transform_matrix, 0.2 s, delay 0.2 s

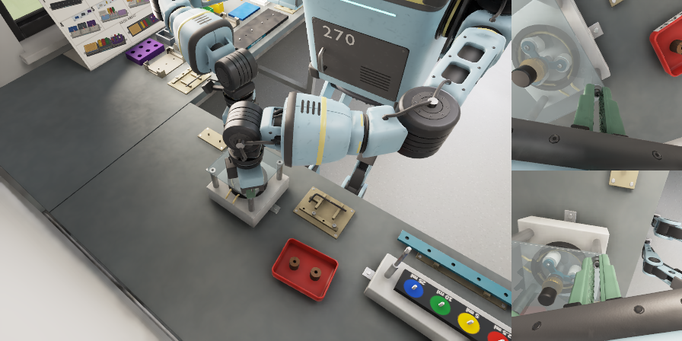R 432 -130 138, 0 0 -100, -93 -36 0, 9. L 553 -11 138, 0 0 -100, 67 74 0, 8. Base. Camera 872 272 781, -46 -38 -80, -60 80 -3
right matrix: 0.361 -0.932 0.001 0.432 -0.932 -0.361 -0.003 -0.130 0.004 0.000 -1.000 0.138; gripper: 0.009
left matrix: -0.739 0.674 -0.001 0.553 0.674 0.739 0.002 -0.011 0.002 0.001 -1.000 0.138; gripper: 0.008
base: 0.000 0.000 0.000

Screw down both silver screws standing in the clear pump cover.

right gripper: 0.019
left matrix: -0.738 0.675 0.000 0.553 0.675 0.738 -0.003 -0.011 -0.002 -0.002 -1.000 0.138; gripper: 0.018
